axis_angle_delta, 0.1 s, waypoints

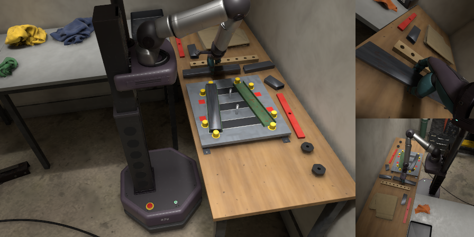R 376 236 872, 0 0 -100, 7 100 0, 44, tips 15 17 125, 24 76 125, 6 76 125, -10 42 56, -22 42 51. Base. Camera 48 -1070 1804, 6 71 -70, 99 -14 -6

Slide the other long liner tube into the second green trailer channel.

position: 0.5 -1.1 2.9; rotation: -0.54 -0.57 -0.62 0.4; gripper: 3.0; thumb: 0.4 4.3 -1.6; index: -0.2 -2.4 -0.6; middle: -0.1 -2.4 -0.9; ring: 0.0 -0.1 0.1; little: 0.1 -0.1 0.1
base: 0.1 0.1 0.0
